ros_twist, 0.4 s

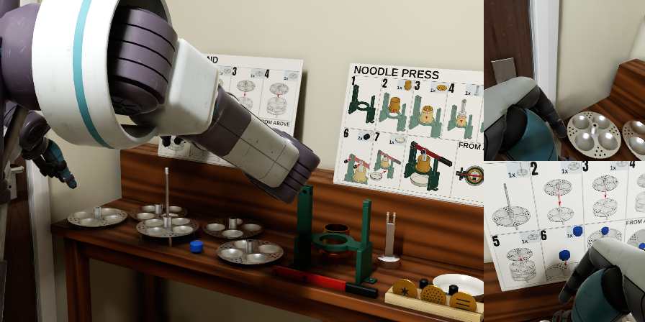R 835 61 236, 34 43 -83, 78 -62 0, 3, tips 21 41 153, 24 75 155, 9 55 93. L 622 260 167, 46 -33 -82, -58 -81 0, 18, tips 21 -31 153, 23 -85 155, 9 -54 93. Base. Camera -841 -628 625, 93 28 -24, 29 -96 1

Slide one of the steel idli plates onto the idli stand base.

right_twist: {linear: {x: 0.027, y: 0.057, z: -0.161}, angular: {x: 0.01, y: 0.01, z: -0.49}}
right_gripper: {position: 0.018}
right_thumb: {thumb_x: 0.000, thumb_y: -0.024, thumb_z: 0.000}
right_index: {index_x: -0.003, index_y: 0.024, index_z: -0.003}
right_middle: {middle_x: 0.000, middle_y: 0.000, middle_z: 0.000}
left_twist: {linear: {x: 0.000, y: 0.000, z: 0.000}, angular: {x: 0.00, y: 0.00, z: 0.00}}
left_gripper: {position: 0.019}
left_thumb: {thumb_x: 0.000, thumb_y: 0.000, thumb_z: 0.000}
left_index: {index_x: 0.000, index_y: 0.000, index_z: 0.000}
left_middle: {middle_x: 0.000, middle_y: 0.000, middle_z: 0.000}
cmd_vel: {linear: {x: 0.000, y: -0.001}, angular: {z: -0.001}}
